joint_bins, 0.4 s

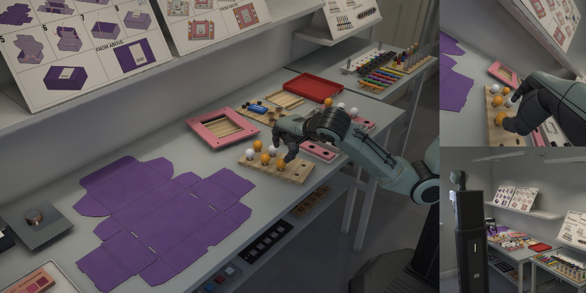R joints 42 17 115 -49 -101 44, 359 -466 887, -10 -26 -96, -33 -90 28, 25, tips 19 26 148, 20 87 150, 8 52 89, -13 48 80. Torso joints 534. Base. Camera 1216 152 1623, -57 -59 -57, -71 71 -2

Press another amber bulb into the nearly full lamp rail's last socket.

128 127 127 128 129 130 55 128 128 128 128 128 128 128 128 128 128 128 128 128 128 128 128
